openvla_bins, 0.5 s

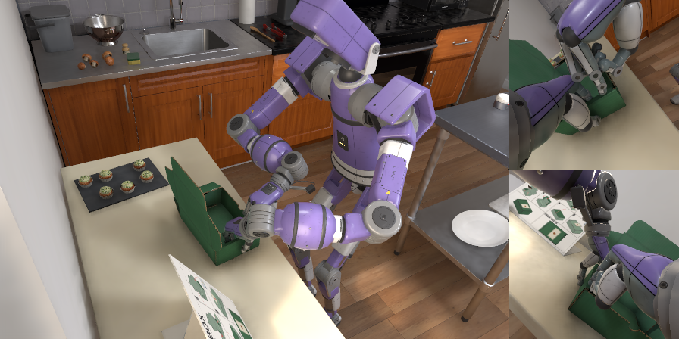R 0 170 1172, -35 89 28, -62 0 -79, 0, tips 21 44 80, 17 48 125, 7 44 75, -10 40 66. L -38 228 1176, -4 81 59, 60 49 -63, 8, tips 14 -36 123, 20 -58 126, 4 -60 124, -12 -65 121. Base. Camera 1772, 5 -80 -60

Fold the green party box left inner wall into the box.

128 121 123 128 128 128 0 128 128 128 128 128 128 128 128 128 128 128 128 128 128 128 128 128 128 77 129 138 129 128 119 128 128 121 129 128 121 128 128 128 128
